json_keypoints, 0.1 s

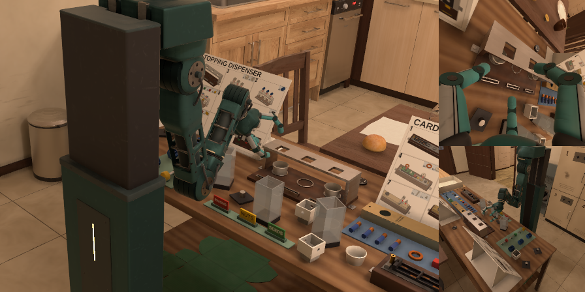R 505 19 152, 63 -34 -70, -17 -94 30, 86, tips 0 -52 152, 45 26 152, -43 25 152. Base. Camera -810 -867 883, 70 57 -43, 65 -76 6
{"arm": {"points": [429.5, 59.8, 235.5, 514.3, 69.1, 135.8, 496.1, -30.7, 167.7], "thumb": [0.0, -52.3, 152.4], "index": [45.0, 26.0, 152.2], "middle": [-43.3, 25.0, 152.0]}, "base": [0.0, 0.0, 0.000]}

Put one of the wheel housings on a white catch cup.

{"arm": {"points": [444.8, 121.4, 247.0, 524.7, 135.4, 142.8, 503.9, 30.9, 171.2], "thumb": [0.0, -53.2, 152.4], "index": [46.3, 26.9, 152.2], "middle": [-46.3, 27.0, 152.3]}}
